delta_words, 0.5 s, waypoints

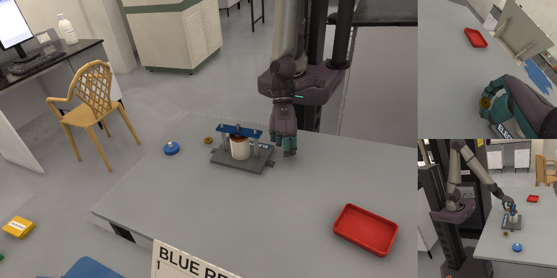R 160 546 634, 1 100 1, -18 1 -98, 22, tips 15 26 124, 24 62 125, 6 64 125, -10 43 56, -22 42 50. Base. Camera 578, -9 60 80, 99 15 0

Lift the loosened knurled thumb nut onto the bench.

R left 1 down 16 near 1 cw 3 tipleft 1 close 15t501513497i499494498m500493498r500500500l500500500 B500500500
